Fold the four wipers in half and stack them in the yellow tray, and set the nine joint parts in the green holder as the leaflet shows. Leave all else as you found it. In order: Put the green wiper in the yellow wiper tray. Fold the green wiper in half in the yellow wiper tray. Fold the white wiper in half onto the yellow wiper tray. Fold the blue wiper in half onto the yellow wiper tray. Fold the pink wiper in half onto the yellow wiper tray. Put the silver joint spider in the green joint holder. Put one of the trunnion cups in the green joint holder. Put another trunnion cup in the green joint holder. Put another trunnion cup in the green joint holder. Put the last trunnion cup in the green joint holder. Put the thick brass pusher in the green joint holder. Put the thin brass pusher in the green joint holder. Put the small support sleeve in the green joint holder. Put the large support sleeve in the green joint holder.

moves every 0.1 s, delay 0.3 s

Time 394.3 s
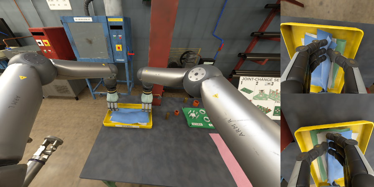C537 R511629371499599490492490401000t500492643i523506646m500510646r477508646e544536310 L452628374499599490507510599000t500507643i523492647m500490646r477492646e420529319 E506537

R502500500500500500500
L502500499
R501499498
hold
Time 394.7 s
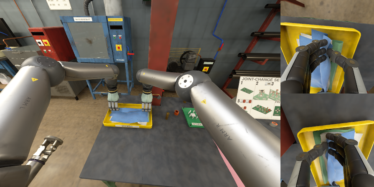C537 R511631373500599488493488401000t500492643i523506646m500510646r477508646e540539310 L452630376500599488508512599000t500507643i523492647m500490646r477492646e423531320 E506537

Rt500495502i500505501m500501501r500503501 Lt500507502i500497500m500499501r500496500
R501500498t500490502i500509501m500505501r500507501 Lt500512503i500493500m500494501r500493500
R502500499t500485501i500511500m500510500r500510500 L501500499t500517503i500490500m500490501r500490500
R502500500501500500500t500488501i500510500r500509500 L501500501501500500500t500512501r500492500
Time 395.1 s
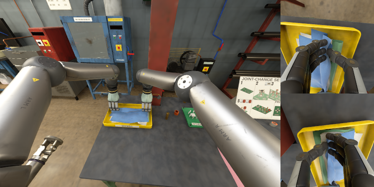C537 R511630373499599488493488401000t500492643i523506646m500510646r477508646e539539310 L453630376499599488508512599000t500507643i523492647m500490646r477492646e423531320 E506537

R501501501502500500500t500494500i500506500m500506500 L501500503502500500500t500506500m500495500
R502501502504500500500m500502500r500503500 L501499504504500500500t500501499
R502499503505500500500 L501499505505500500500t500499500
R502497503505500500500 L501497505505500500500r500499500e494506500
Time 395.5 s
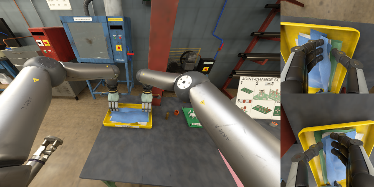C537 R511631374500599489493489401021t500480645i523517647m500518646r477517647e539539310 L453630377500599489508511599022t500521645i523483647m500481647r477483646e423532321 E506537

R501495503505500500500 L501495505506500500500e492506500
R501492502506500499500 L500492503506500500500
R501487500506500499500 L501487501505500499500
R501481496 L501480497503500499500
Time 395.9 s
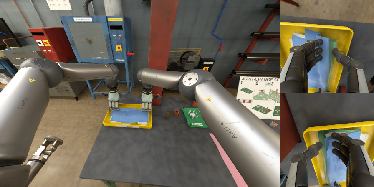C537 R512631376500600496493496400022t500479645i523519647m500519646r477519647e542538310 L453630380500600496508504600023t500521645i523482647m500481647r477481646e421532320 E506537

R501475492 L500476493502500500500
R500474485 L499474486500500501500
R500475478498500501500 L499476479497500501500e498483493
R500481474495501501500 L500481475495500500500e499485494
